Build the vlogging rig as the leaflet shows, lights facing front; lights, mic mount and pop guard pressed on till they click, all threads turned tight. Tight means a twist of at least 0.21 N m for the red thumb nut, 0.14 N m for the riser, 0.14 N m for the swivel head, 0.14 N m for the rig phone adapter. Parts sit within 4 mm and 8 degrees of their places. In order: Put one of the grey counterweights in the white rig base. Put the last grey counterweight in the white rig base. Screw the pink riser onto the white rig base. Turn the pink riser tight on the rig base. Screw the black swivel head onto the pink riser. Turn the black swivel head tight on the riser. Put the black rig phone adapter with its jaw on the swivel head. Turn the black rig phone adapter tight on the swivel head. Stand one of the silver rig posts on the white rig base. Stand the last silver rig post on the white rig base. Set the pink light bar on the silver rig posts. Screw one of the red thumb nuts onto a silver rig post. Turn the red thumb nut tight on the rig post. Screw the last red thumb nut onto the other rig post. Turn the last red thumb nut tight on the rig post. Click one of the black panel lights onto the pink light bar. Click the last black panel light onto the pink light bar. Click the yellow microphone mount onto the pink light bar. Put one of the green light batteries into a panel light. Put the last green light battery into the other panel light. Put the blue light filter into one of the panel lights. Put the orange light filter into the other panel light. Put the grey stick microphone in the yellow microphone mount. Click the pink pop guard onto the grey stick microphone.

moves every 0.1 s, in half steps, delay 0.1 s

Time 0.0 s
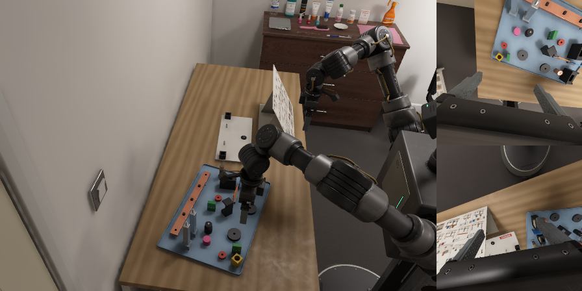C541 R602717537500600500476500403110e658641566 L535730434500600500524500597110e583655392

hold
R500498500 L500498500
R500492500e500492500 L500492500e500492500
R500482500e500482500 L500482500e500482500
R500472500e500470500 L501470498e499470497
R501462498e500464500 L501462498e498462499
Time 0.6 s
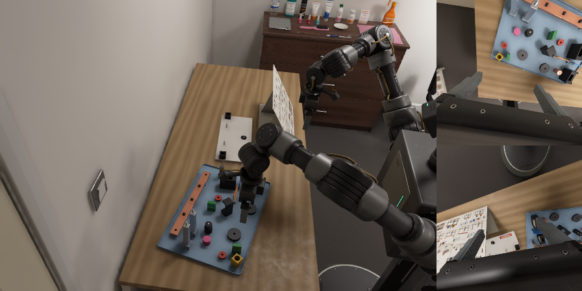C541 R602715537500600500476500403110e658640566 L534728434500600500524500597110e583654392

R501454498e500456500 L501454498e500456500
R501448498e501452498 L500448500e502452504
R502444501e502450497 L500444500e504450505
R502448501e501452498 L500448500e503452502
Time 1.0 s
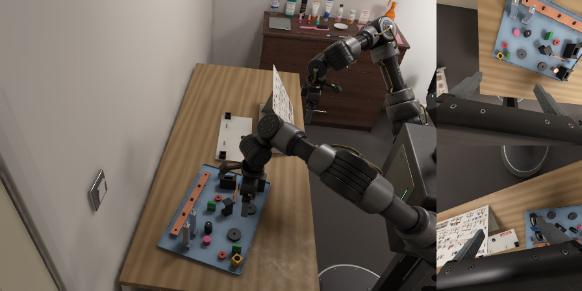C541 R602707537500600500476500403110e658632566 L535719434500600500524500597110e583645392

R500450500e501452498 L500450500e502452501
R500454500e498452499 L500454500e500454500
R498452499e500452500 L500454500e500454500
R500456500e499454502 L500456500e498456499
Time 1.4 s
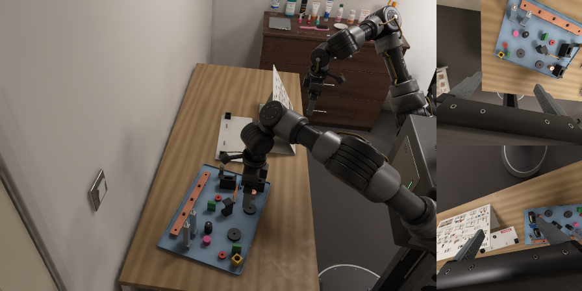C541 R602696537500600500476500403110e658622565 L535709434500600500524500597110e583636393

R500454500e500454500 L500454500e500454500
R502456501e499456502 L500456500e500454500
R500454500e500454500 L500454500e500454500
R500452500e500452500 L500450500e500452500
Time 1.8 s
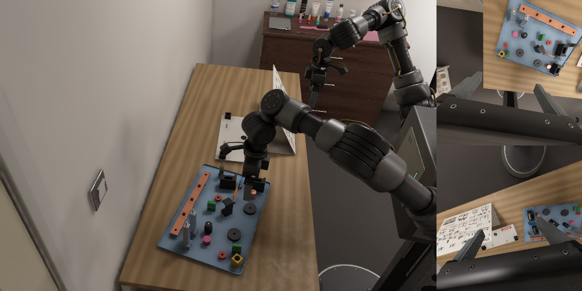C541 R602688537500600500476500403110e658613565 L534701434500600500524500597110e583627393

R500452500e500452500 L500452500e500452500
R501452498e500454500 L501452498e500452500
R501454498e500454500 L503456499e500454500
R500452500e500452500 L500452500e500454500
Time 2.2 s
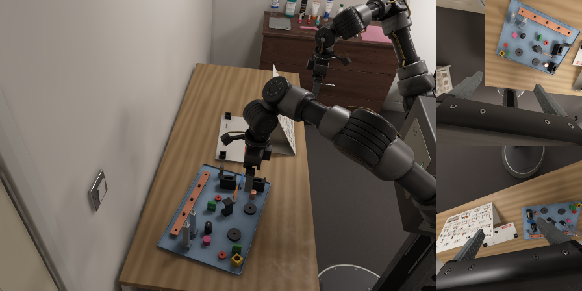C541 R602678537500600500476500403110e658604565 L535691434500600500524500597110e583618393

R500452500e500452500 L500452500e500454500
R500456500e500454500 L500454500e498454499
R500456500e500454500 L500456500e500454500
R500456500e500456500 L500456500e500454500
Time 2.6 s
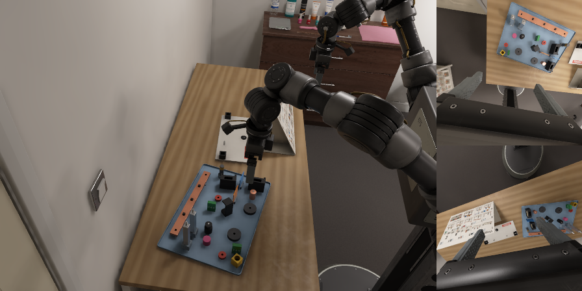C541 R602669537500600500476500403110e658595565 L535682434500600500524500597110e583608393

R500454500e500456500 L500454500e500454500
R501454498e500454500 L500454500e500454500
R501454498e500454500 L501454498e498454499
R500452500e500454500 L501452498e500454500
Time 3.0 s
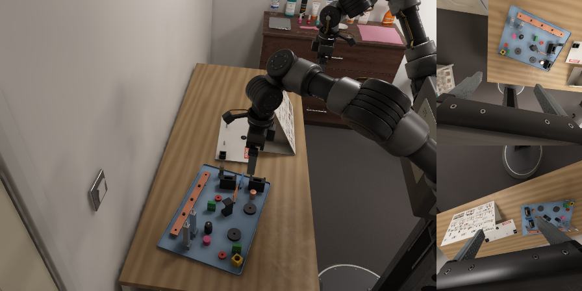C541 R602660537500600500476500403110e658586565 L535673434500600500524500597110e583600393

R500454500e500456500 L500454500e500456500
R500456500e500456500 L500456500e500456500
R500460500e499456502 L500460500e498456499
R500464500e498458503 L500464500e496458495
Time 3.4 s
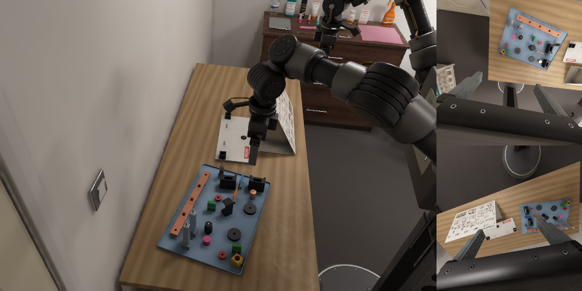C541 R602651537500600500476500403110e658577565 L535664434500600500524500597110e583591393

R500472500e497466505 L500472500e495466497
R500482500e498480503 L500482500e497478498
hold
hold
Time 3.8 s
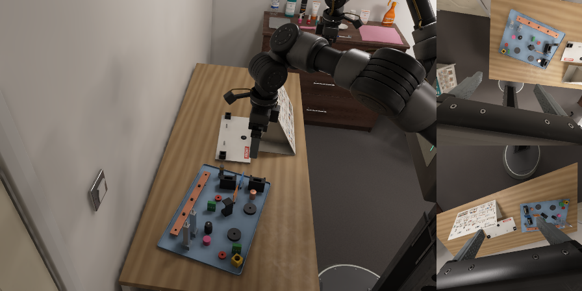C541 R602646537500600500476500403110e658570566 L535659434500600500524500597110e583584392

hold
B500500495
B500500482
R503498499 L502498501 B500500463
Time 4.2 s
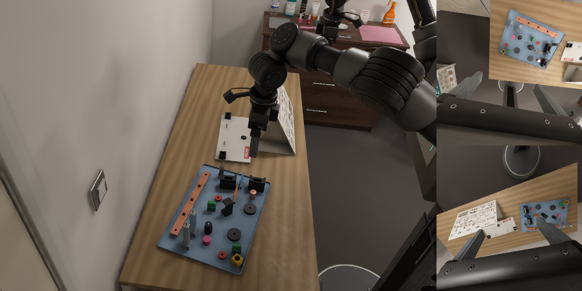C541 R602646538500600500475500403110e658570566 L534659435500600500525500597110e583584393

R504498505 L503498507 B500500448
R506500509 B500500439
B500500440
B500500448
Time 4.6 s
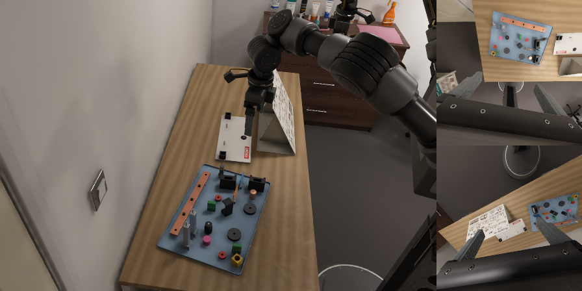C541 R619646551500600500461500408110e676570570 L535658460500600500539500592110e577584408

B500500464
B500500483
R493496488 L495500489 B506500497
L494500491 B518500502
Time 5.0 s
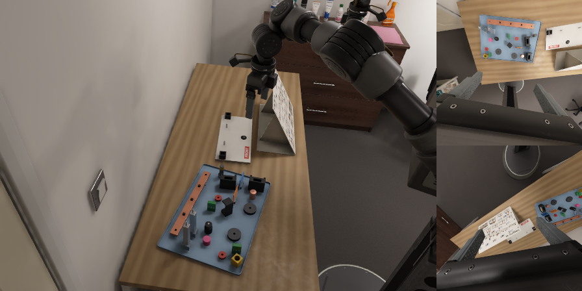C541 R629645557500600500453500412110e691570571 L538658474500600500547501588110e574584422

B533500501
B544500500
R486508515 B553500500
B557500500
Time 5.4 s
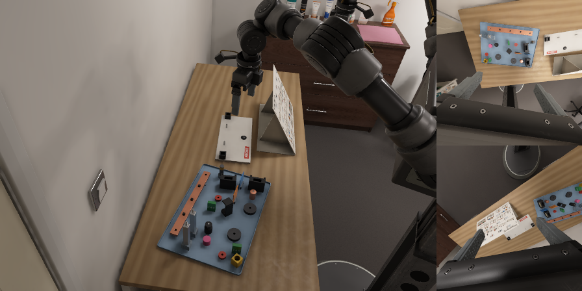C541 R616645563500600500453500412110e679570576 L525658479500600500547500588110e564584426

B558500500
B554500500
B546500500
B535500500
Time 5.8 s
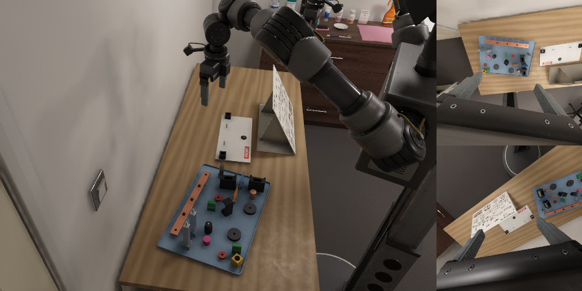C541 R594646575500600500453500412110e658570587 L503659491500600500547500588110e543584438

B522500499
B510500501
B502500506
L510494492 B499500516
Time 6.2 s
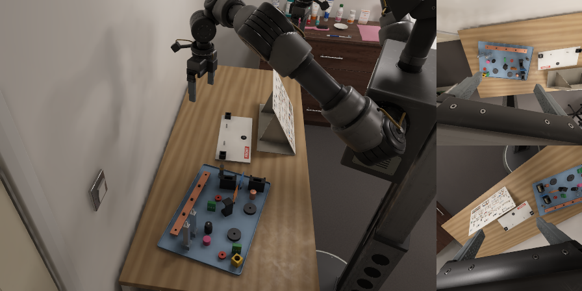C541 R586646579500600500453500412110e649570592 L496659495500600500547500588110e533584443

B499500527
B500500538
R489502498 L491504496 B500500547
B500500555
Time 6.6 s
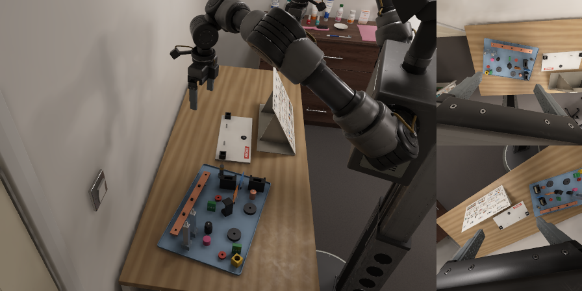C541 R579645572500600500461500408110e640570592 L495658481500600500539500592110e535584434

R497500498 B500500562
B500500569
L506496494 B499500574
B499500578
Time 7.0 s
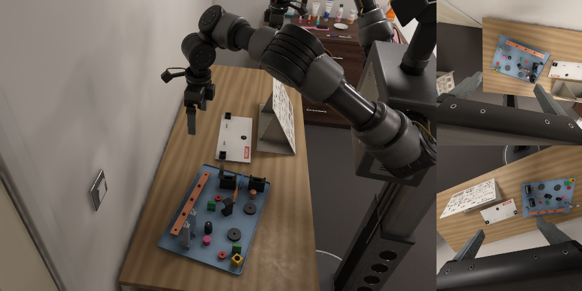C541 R558646556500600500479500402110e617570587 L494658451500600500521500598110e542584414

R499500497 B500500582
L498502499 B501500583
R498500499 B500500583
B500500581
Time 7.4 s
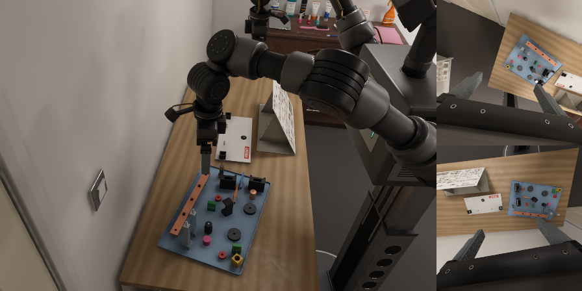C541 R538646531500600500503500400110e589570576 L501658413500600500497500600110e557584389

B500500580
B500500575
B500500570
B500500564
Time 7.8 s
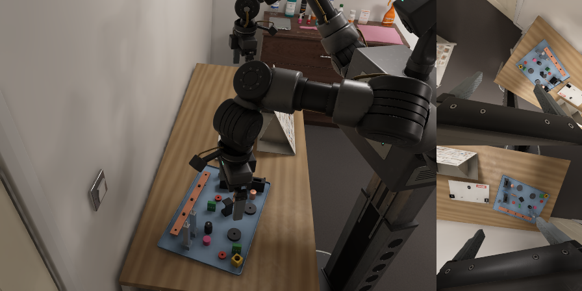C541 R526645503500600500525500403110e564570558 L517658380500600500475500597110e576584369

B500500556
R499500504 L499500504 B500500549
B500500539
L499498504 B500500530
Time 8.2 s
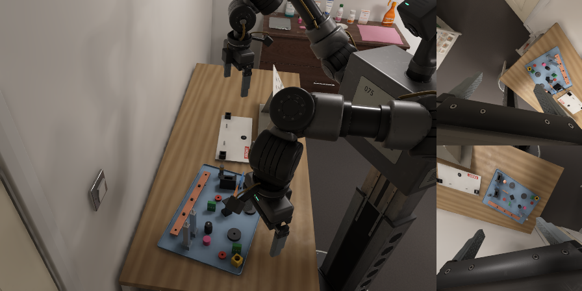C541 R521645483500600500540500409110e549570541 L531658360500600500460500591110e593584357

R502500504 B500500519
B500500509
R498500506 L498500503
hold
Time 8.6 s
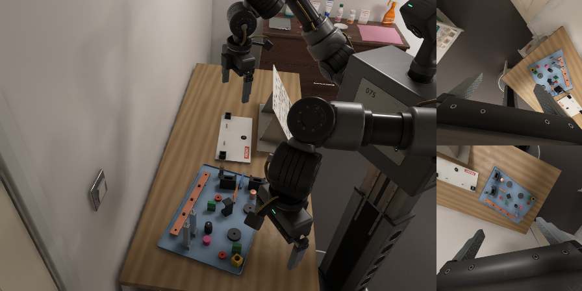C541 R520645476500600500545500411110e544570535 L536658354500600500455500589110e600584354

hold
hold
hold
R506504499500484500500
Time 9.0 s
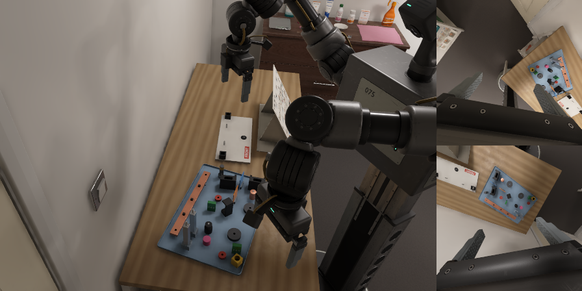C541 R520645477500600500545500411110e544570535 L536658355500600500455500589110e600584354

R509516501500466500500
R518550505500446500500
R526586508500434500487
R535616509500432500500e462544511
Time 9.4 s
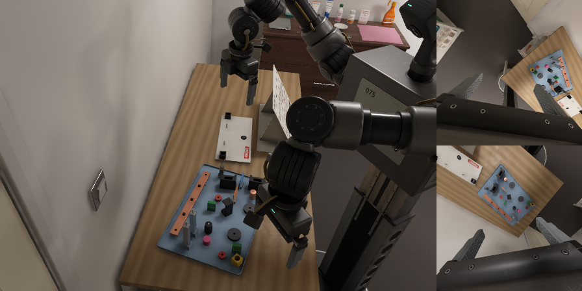C541 R523651477500600500566500425110e543572537 L536658354500600500455500589110e600584354

R536626507500438500476e457550503
R539632506500446500500e443570496
R537632505498452499491e434586490
R534630506498456499500
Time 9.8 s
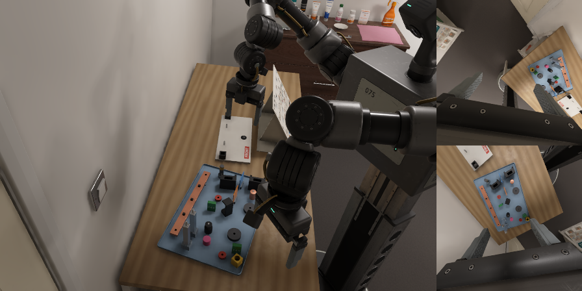C541 R530676479500600501591501458079e534582537 L536658355500600500455500589110e600584354

R533632508500458500495
R533632508500460500500
R532632506500460500500e446610469
R530632505498462499500e454622472
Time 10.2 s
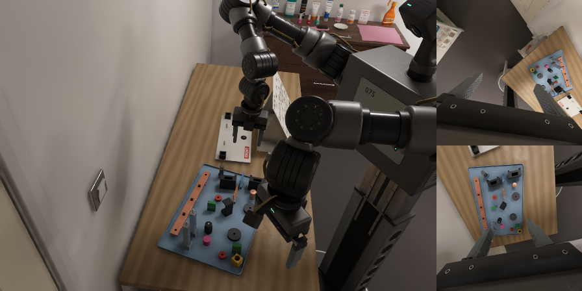C541 R536703480500600501599500485072e522600531 L536658355500600500455500589110e600584354

R530632505500462500500
R527632506499462502500e470636476
R526632505499464502500e481640490
R524634506498464499500e491636492
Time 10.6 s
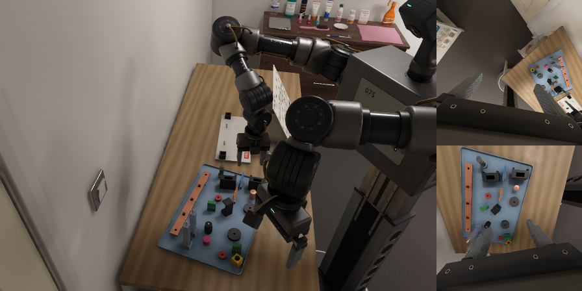C541 R542729481500600500599500511072e514624525 L536658354500600500455500589110e600584354

R523636505500462500500e500622488 Le500500500
R521634504499462502500e512628500
R518632505499460502500e522626510
R516638505499460502500e527620510
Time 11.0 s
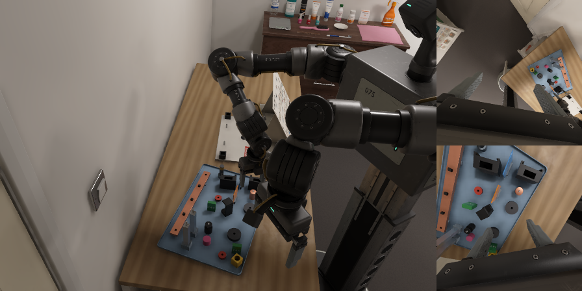C541 R546755482500600500593500536072e514650523 L536658355500600500455500589110e600584354

R509628504499462502500e528598501
R506608502499470502500e524574497
R503584499500478500500
R499558497e517544507
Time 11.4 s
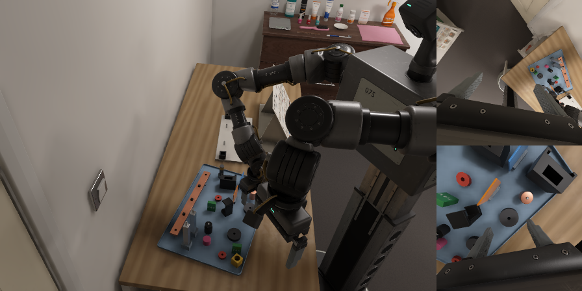C541 R548779483500600501582500557072e519670524 L536658355500600500455500589110e600584354

R498540499e520540518
R499524502497500501500e514526519
R499512502e506510509
R500506500e503504502
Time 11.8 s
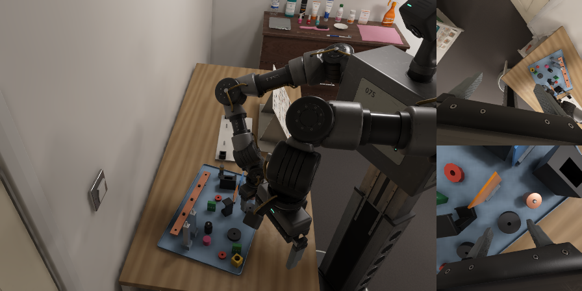C541 R548787483500600500580500560072e522678525 L536658354500600500455500589110e600584354

hold
R501500498
hold
hold
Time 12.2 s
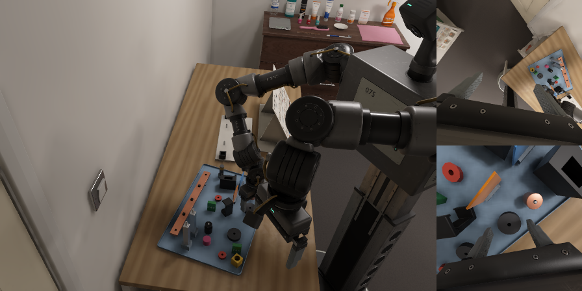C541 R548787483500600500580500560072e523678525 L536658354500600500455500589110e599584354

hold
R500514500
R500528500
R500532500
R500524500
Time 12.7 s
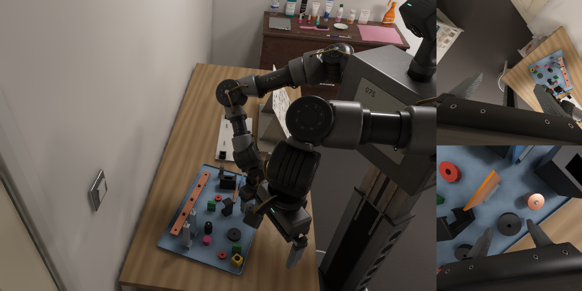C541 R548790483500600500580500560072e523680525 L536658355500600500455500589110e600584354

R500514500
hold
hold
R500498500502500501470
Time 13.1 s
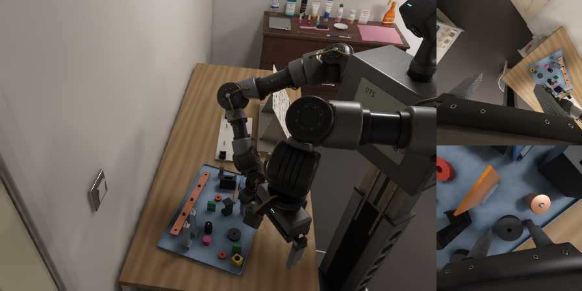C541 R548793483500600500580500560072e524682525 L536658355500600500455500589110e600584354

hold
R501500498500500500500
hold
hold
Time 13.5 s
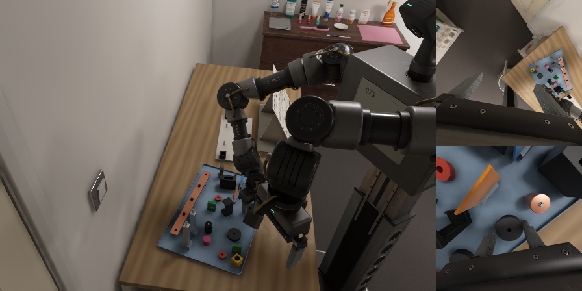C541 R548793483500600500580500560054e524682524 L536658354500600500455500589110e599584354

hold
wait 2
R502474501
R501446506
R495418530
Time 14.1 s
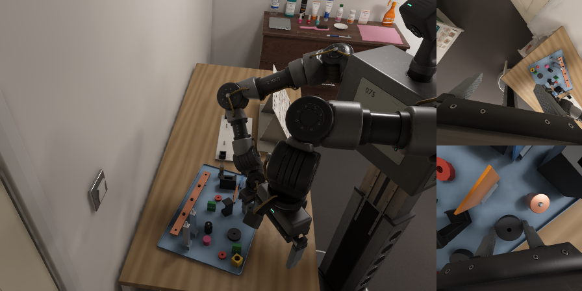C541 R548792483500600500580500560054e524682525 L536658354500600500455500589110e599584354

R489408564e483428573
R484418597e497424606
R483438620e520432630
R481462634e541442645
